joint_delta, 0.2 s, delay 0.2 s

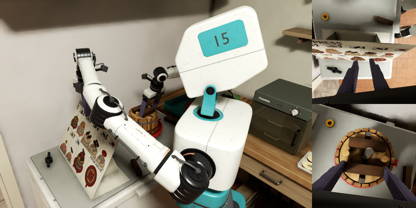R joints 123 67 -119 115 86 -78 61, 476 -348 177, 30 -9 -95, -26 -97 1, 99. L joints 113 -3 -93 37 -72 106 -64, 560 31 323, -1 0 -100, -97 26 1, 30. Torso joints 396. Base. Camera -61 710 861, 37 -80 -47, -90 -44 4

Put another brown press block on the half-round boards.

R497502499501497504500513 L500501500503500499501500 B500500500
